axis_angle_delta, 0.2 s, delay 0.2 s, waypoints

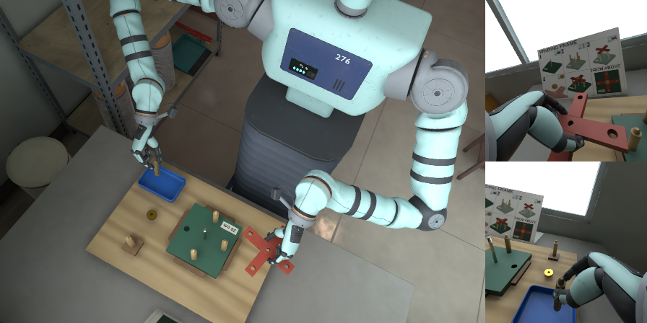R 352 -307 143, 15 53 -83, 97 -26 1, 5, tips 13 26 104, 14 51 105, 5 36 57. L 424 82 173, 25 -40 -88, -85 -52 0, 25, tips 13 -12 105, 12 -63 106, 5 -37 56. Base. Camera 677 43 1041, -45 -14 -88, -46 88 10

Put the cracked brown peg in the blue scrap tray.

right position: -1.3 -2.2 -1.1; rotation: 0.02 0.38 0.92 1.6; gripper: 0.0; thumb: 0.0 0.4 -0.1; index: 0.0 -0.5 -0.1; middle: 0.0 0.0 0.0
left position: 0.0 0.0 0.0; rotation: 0.01 -0.08 1.00 0.6; gripper: 0.9; thumb: 0.0 -0.5 0.0; index: 0.1 0.5 -0.1; middle: 0.0 0.0 0.0
base: 0.0 0.0 0.0
